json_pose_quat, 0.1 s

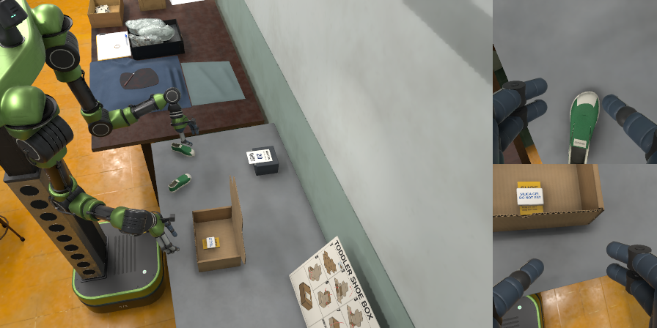R 382 -360 159, 45 -23 -86, -6 -97 22, 60, tips 0 -39 146, 12 38 146, -12 38 146. L 508 209 119, 42 -3 -91, -43 -89 -16, 52, tips 0 35 145, 12 -34 146, -12 -34 147. Base. Camera 491 -1065 1444, 14 62 -77, 98 -19 3
{"right": {"position": [0.382, -0.360, 0.159], "rotation": [0.117, 0.965, -0.002, 0.233], "gripper": 0.060, "thumb": [0.000, -0.039, 0.146], "index": [0.012, 0.038, 0.146], "middle": [-0.012, 0.038, 0.146]}, "left": {"position": [0.508, 0.209, 0.119], "rotation": [0.035, -0.948, 0.234, -0.212], "gripper": 0.052, "thumb": [0.000, 0.035, 0.145], "index": [0.012, -0.034, 0.146], "middle": [-0.012, -0.034, 0.147]}, "base": [0.000, 0.000, 0.000]}

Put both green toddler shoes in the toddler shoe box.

{"right": {"position": [0.383, -0.361, 0.158], "rotation": [0.116, 0.966, -0.002, 0.233], "middle": [-0.012, 0.039, 0.146]}, "left": {"position": [0.508, 0.207, 0.119], "rotation": [0.035, -0.948, 0.234, -0.211], "thumb": [0.000, 0.036, 0.145]}, "base": [-0.034, -0.004, 0.061]}
